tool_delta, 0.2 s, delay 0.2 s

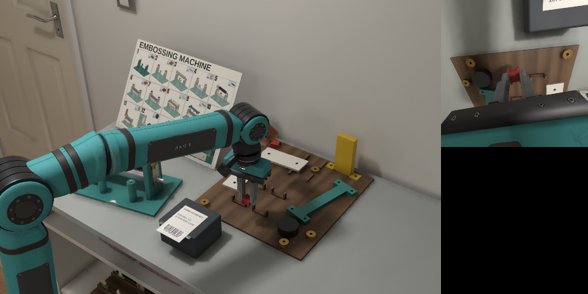R 38 1015 1205, 0 100 0, -86 0 51, 21. Base. Camera 1117, -2 58 81, 100 3 0

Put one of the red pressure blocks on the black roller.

R507606447499500495479 B500500500
